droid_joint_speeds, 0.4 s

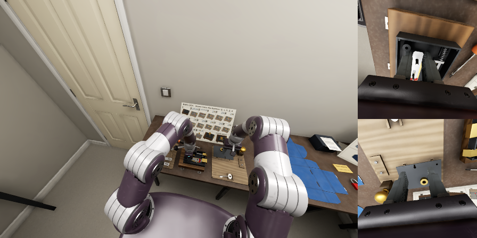R joints 3 38 26 83 0 32 -5, 496 -213 1021, 1 0 -100, -2 100 0, 42. L joints -21 42 33 83 11 20 -78, 437 30 953, 0 -7 -100, 100 2 0, 24. Torso joints 869. Base. Camera 23 17 1748, 69 16 -70, 22 -98 0

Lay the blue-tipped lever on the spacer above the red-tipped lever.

[0.00, 0.00, 0.00, 0.00, 0.00, 0.00, 0.00, 0.55, 0.12, -0.33, 0.03, 0.25, -0.02, 0.06, -0.10, 0.74, 0.000, 0.000, 0.000, 0.000]
